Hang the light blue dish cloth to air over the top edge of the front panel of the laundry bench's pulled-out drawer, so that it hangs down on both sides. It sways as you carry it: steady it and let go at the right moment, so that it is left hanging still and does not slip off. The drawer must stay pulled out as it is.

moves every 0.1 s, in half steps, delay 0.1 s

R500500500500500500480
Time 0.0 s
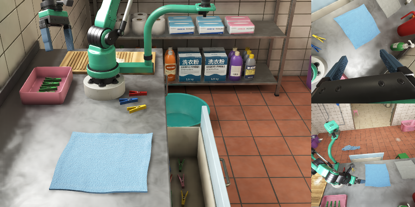C530 R437601484518588456456467417076

R511510492498476516500
R529524478494436539500
R540530470492412552500
R542532468492406555500
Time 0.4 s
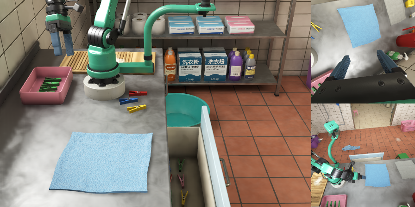C530 R442605480513590459501458409056

R540534467493404554500
R540534467493402554500
R540534467493404554500
R540534467495404555500
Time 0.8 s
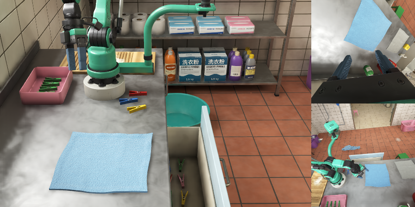C530 R451613472504592460575471441056

R540534467496404554500
R540536467497402555500
R537534467499404554500
R537534467499406554500
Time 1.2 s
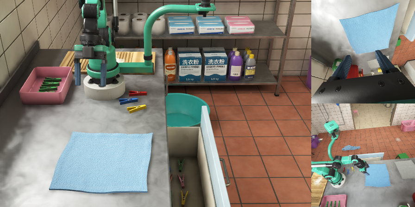C530 R460621465496591458599509510056

R537536467497406555500
R536538465499404557500
R535538467500406558500
R535538470500406558500
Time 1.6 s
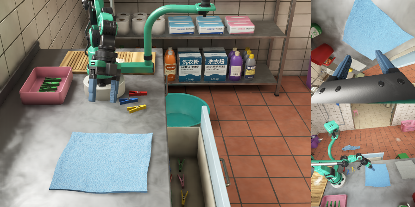C530 R468629458490587452558545569056

R536540468500404561500
R535540467499406562500
R532542467499408562500
R530544468499410565500
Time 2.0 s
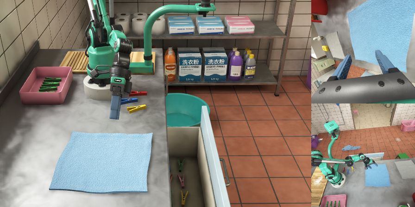C530 R475637451488582444486555583056

R529544469499412565500
R528546468497412566500
R523548469496412568500
R520552472494414572500
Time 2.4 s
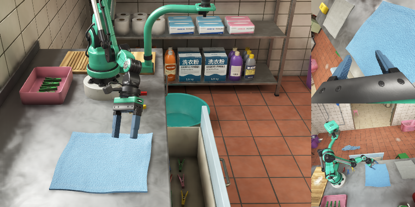C530 R481648443491574433412525540056

R515550478495436555500
R509546483497466528500
R503534489500486511500
hold
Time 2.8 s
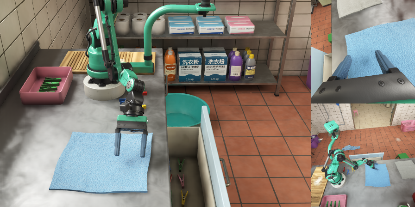C530 R484658440493569428400500509056

hold
hold
hold
R500504500
R500514500
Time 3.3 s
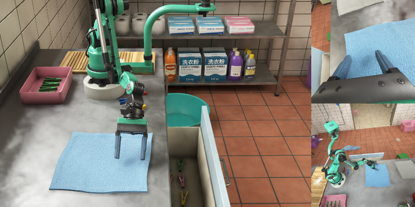C530 R484659439493569428400500509056

R500524500
R500518500
R500508500
R500504500
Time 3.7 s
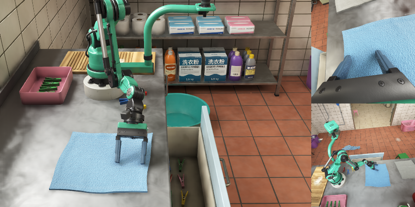C530 R484662439493569428400500509056

R500504500500502500496
hold
R500502500
hold
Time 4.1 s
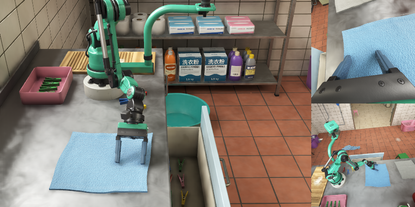C530 R484662440493569428400500510052

R500504500501500499496
hold
R499502499501500501496
hold
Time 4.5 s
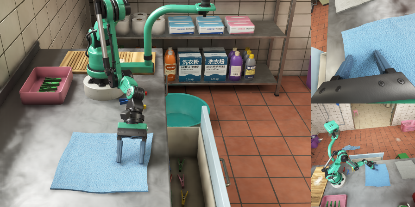C530 R483662440493569428400500510045

R501504499500500500496
hold
R500502500501500501496
hold
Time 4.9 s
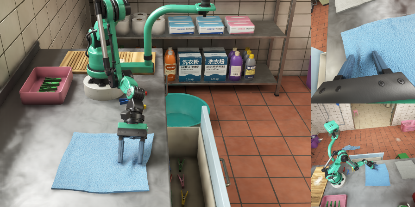C530 R484662440493569428400500510037

R500504500501500499496
hold
R499504499501500501496
hold
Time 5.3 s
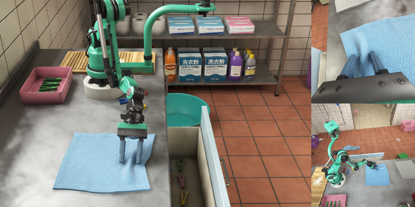C530 R483662440493569428400500510030

R500502500500500500496
hold
R499504499501500501496
hold
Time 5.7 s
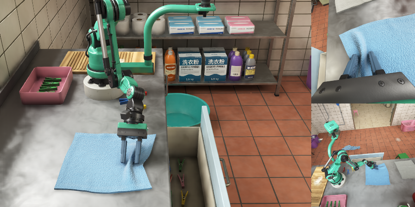C530 R483662440493569428400500510022

R500504500501500499496
hold
R501502499500500500496
hold
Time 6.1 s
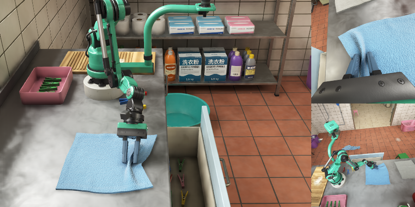C530 R483662440494569428400501509015

R499504499501500501496
hold
R500504500500500500497
hold
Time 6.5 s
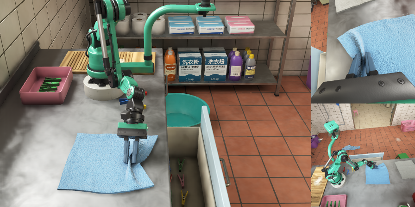C530 R483662440493569428400500509007

R500502500503500500497
hold
R499504499
hold
hold
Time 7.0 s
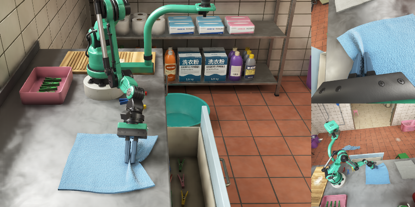C530 R483662440494570428400500509005

R500484500499500501505
R503464500497498500500
R510444504496494498500
R517432509494492500500
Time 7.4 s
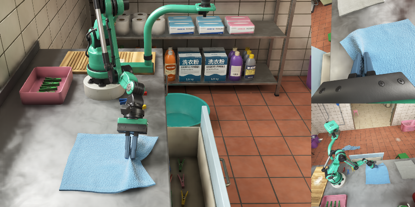C530 R484655440495568427400501507005

R529424516493492501500
R539422523492492500500
R547430529493492498500
R554436534494490500500
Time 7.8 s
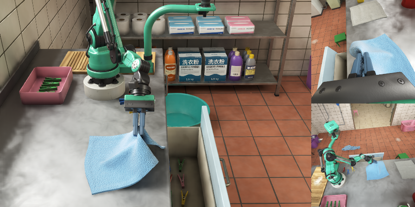C530 R492639445499565424400501501005

R553448532494492500500
R545462526494494500500
R527480516
hold
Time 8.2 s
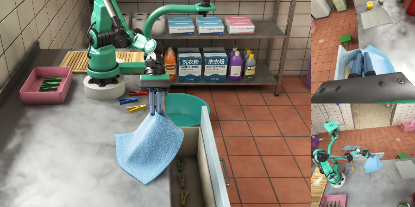C530 R501630451502562422400500497005

hold
hold
R500500500500498500500
hold
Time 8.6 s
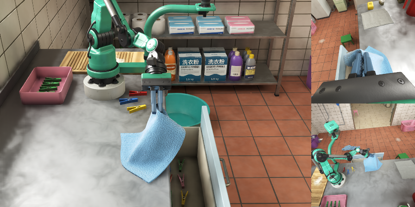C530 R502630451503562422400500496005

hold
R521502505
R545504509497498500500
R559506513497496500500
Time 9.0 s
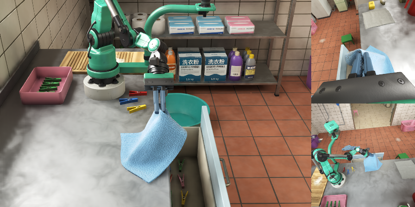C530 R506631452503561421400500496005

R563508514497496500500
R570514516497496500500
R577520517497494500500
R579528519497494500500
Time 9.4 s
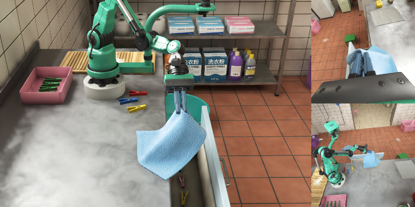C530 R521633455506560420400500493005

R576536519499496499500
R572544517499496499500
R570550516497494500500
R569550511497496500500
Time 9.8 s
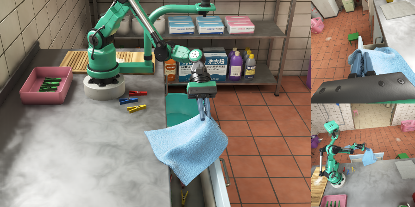C530 R538643459508558419401500490005

R569550509499496499500
R564552506
R559554504
R547552502500500500500
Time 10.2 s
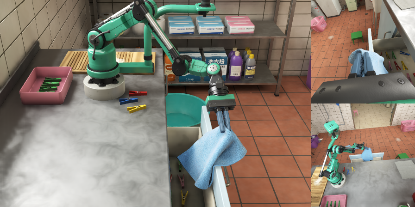C530 R552654460510557419401500488005

R535552502
R525550501
R517544500
R511538500
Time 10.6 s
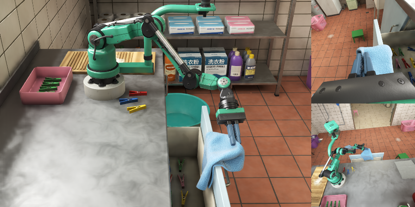C530 R558665460509557418401500489005

R507530502
R504516502
hold
hold
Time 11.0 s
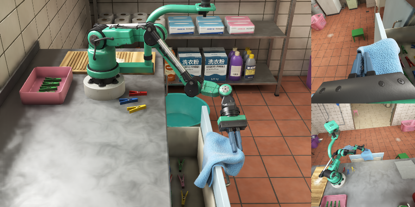C530 R559669461509557419401500489005

hold
hold
hold
hold
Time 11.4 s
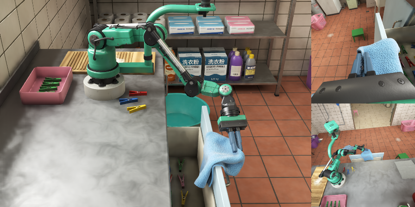C530 R559669461509557419401500489005

hold
hold
hold
hold
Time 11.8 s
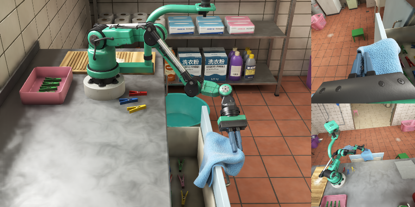C530 R559669461509557419401500489005

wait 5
R500500500500500500525
hold
hold
hold
R500500500500500500540
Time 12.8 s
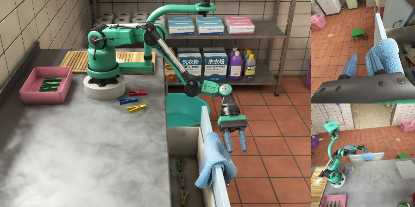C530 R559669461509557419401500489030

R500482503500500500540
R500458506500500500525
R494438508
R486426511
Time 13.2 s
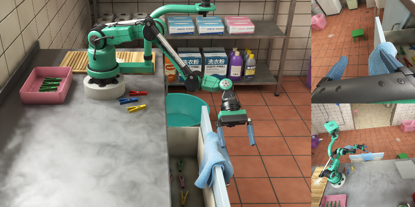C530 R558661462509557419401500489076

R474424508
R466428505
R463438505
R467452504
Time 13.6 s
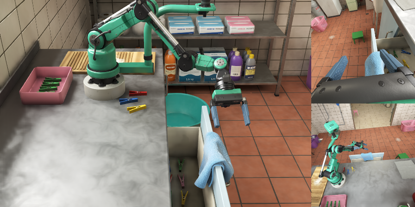C530 R551645463509557419401500489076

R479470501
hold
hold
hold
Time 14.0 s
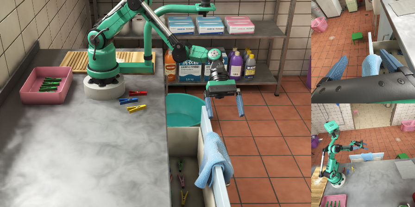C530 R549642464509557419401500489076

hold
hold
hold
hold
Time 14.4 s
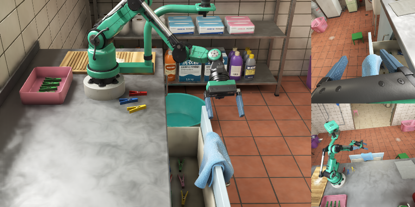C530 R549642464509557419401500489076

hold
hold
hold
hold
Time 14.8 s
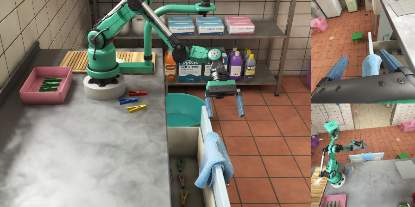C530 R549642464509557419401500489076

done
